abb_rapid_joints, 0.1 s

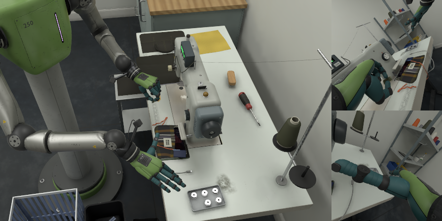R joints 42 13 -42 73 16 -48 36, 715 -50 116, 24 20 -95, 96 11 27, 96, tips 122 1 31, 23 122 116, 4 153 102, -18 145 97, -38 124 85. L joints -20 27 -13 126 -22 -39 44, 453 232 100, 54 2 -84, -84 -1 -54, 3, tips 18 -33 107, 19 -57 108, 6 -45 64, -10 -42 57, -22 -41 52. Camera 1101 -517 1127, -42 53 -74, 78 63 1
T_ROB_R: MoveAbsJ [42.2,12.9,-42.1,72.5,16.4,-48.3,35.5], vmax, fine, tool0;
T_ROB_R: g_MoveTo 96.0;
T_ROB_R: Set_thumb [121.8,0.7,31.1];
T_ROB_R: Set_index [22.8,121.7,116.5];
T_ROB_R: Set_middle [4.5,153.2,102.0];
T_ROB_R: Set_ring [-17.6,145.1,97.4];
T_ROB_R: Set_little [-38.4,123.5,84.6];
T_ROB_L: MoveAbsJ [-20.2,26.6,-12.9,126.2,-22.2,-39.1,44.1], vmax, fine, tool0;
T_ROB_L: g_MoveTo 2.7;
T_ROB_L: Set_thumb [18.3,-33.2,106.7];
T_ROB_L: Set_index [18.6,-57.2,108.3];
T_ROB_L: Set_middle [6.3,-44.5,64.0];
T_ROB_L: Set_ring [-10.0,-42.1,57.4];
T_ROB_L: Set_little [-21.6,-41.2,52.0];

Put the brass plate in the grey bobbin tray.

T_ROB_R: MoveAbsJ [45.7,7.1,-45.3,58.1,11.1,-42.5,33.1], vmax, fine, tool0;
T_ROB_R: Set_thumb [122.2,0.3,31.9];
T_ROB_R: Set_index [23.4,123.5,115.0];
T_ROB_R: Set_middle [4.5,153.3,101.4];
T_ROB_R: Set_ring [-17.2,145.1,97.7];
T_ROB_R: Set_little [-38.2,123.6,84.4];
T_ROB_L: MoveAbsJ [-15.2,26.1,-15.7,122.9,-21.1,-37.6,42.7], vmax, fine, tool0;
T_ROB_L: g_MoveTo 0.0;
T_ROB_L: Set_thumb [18.4,-37.1,104.3];
T_ROB_L: Set_index [19.4,-52.3,105.8];
T_ROB_L: Set_middle [6.3,-44.5,63.9];
T_ROB_L: Set_ring [-10.4,-41.5,58.0];
T_ROB_L: Set_little [-21.1,-40.4,52.7];
